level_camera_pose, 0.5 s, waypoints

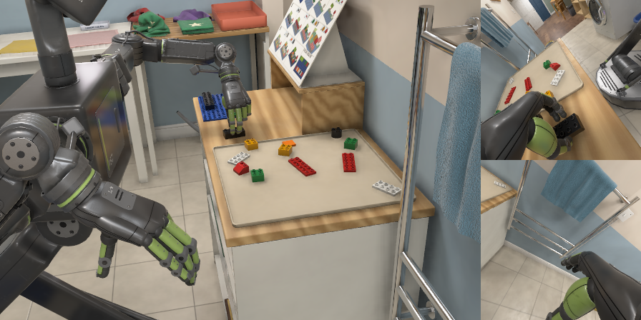R -153 436 536, 0 100 0, 100 0 0, 96, tips 15 -12 123, 21 106 124, 4 106 125, -13 107 122, -28 104 102. L -64 648 1447, -1 100 -1, -27 0 96, 34, tips 15 -23 125, 24 -72 125, 6 -73 125, -10 -40 66, -21 -39 60. Base. Camera 679, -3 47 88, 100 6 0
R462609384500600500600500500096t500500500i500500500m500500500r500500500l500500500 L484662612499600499473500596034t500500500i500500500m500500500r500500500l500500500 B500500500

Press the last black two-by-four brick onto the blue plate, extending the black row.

L484664612499600499474500596015t500491498i500507499m500507499
